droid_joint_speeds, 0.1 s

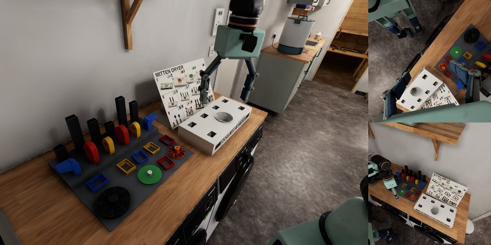R joints -46 5 -19 96 2 80 29, 392 197 362, 0 0 -100, 3 100 0, 118. Torso joints 424. Base. Camera -20 468 604, 76 -29 -58, -29 -95 9

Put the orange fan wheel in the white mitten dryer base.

[0.08, 0.45, -0.04, -0.17, 0.16, -0.24, 0.37, 0.44, 0.000, 0.000, 0.000, 0.00]
